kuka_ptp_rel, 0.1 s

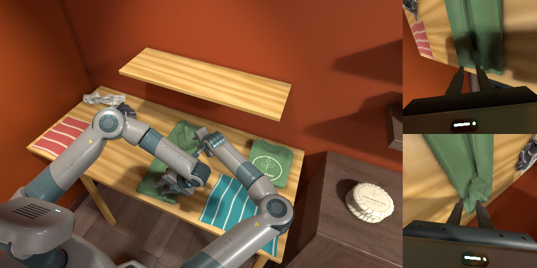R joints 98 37 -96 97 -95 46 -88, 751 -67 71, 46 51 -73, 29 68 67, 35. L joints 117 -14 -115 89 124 -103 94, 460 -30 61, -6 66 -75, 7 -74 -66, 34. Torso joints 510. Base. Camera 43 -395 983, 62 27 -74, 41 -91 2

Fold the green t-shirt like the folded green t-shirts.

R: PTP_REL {A1 1.62, A2 -0.24, A3 -0.51, A4 -0.03, A5 1.80, A6 2.36, A7 -2.06}
L: PTP_REL {A1 0.82, A2 2.15, A3 1.27, A4 1.56, A5 -0.30, A6 1.39, A7 -0.30}
L: GRIP(35.1)
